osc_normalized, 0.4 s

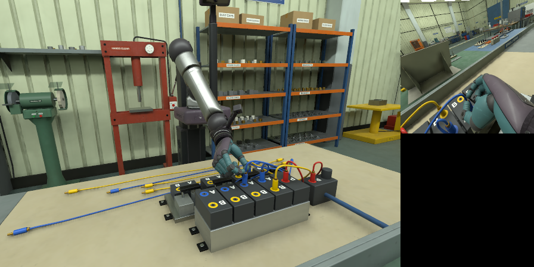R 749 -131 959, 73 34 -59, 48 -87 9, 1, tips 17 35 107, 18 58 108, 7 44 75, -10 40 66, -22 39 60. Base. Camera 1193 -436 1212, -90 35 -25, 37 93 -3

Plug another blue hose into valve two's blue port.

[-0.001, 0.003, -0.075, 0.000, 0.000, 0.000, 0.99, 0.008, 0.060, -0.035, 0.017, -0.074, -0.040, 0.000, -0.001, -0.019, 0.000, 0.000, -0.016, 0.003, 0.000, -0.017, 0.000, 0.000, 0.000]
